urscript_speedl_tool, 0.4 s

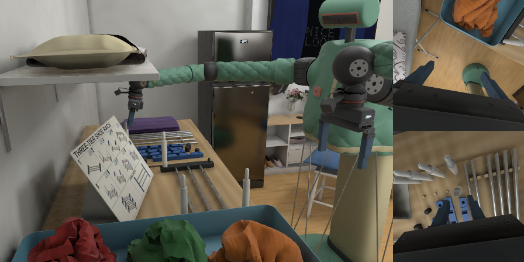R -328 426 1501, -24 97 -6, -23 0 97, 42. L 346 284 714, 0 100 0, -40 0 92, 110. Base. Camera 590, 0 30 95, 100 1 0

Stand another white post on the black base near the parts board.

speedl(in_tool([0.027, 0.000, 0.098, -0.01, 0.00, 0.00]), a=5) # right
rq_move(157) # right
speedl(in_tool([0.001, 0.000, 0.001, 0.00, 0.00, 0.00]), a=5) # left
rq_move(0) # left
set_base([0.000, 0.000, 0.000])
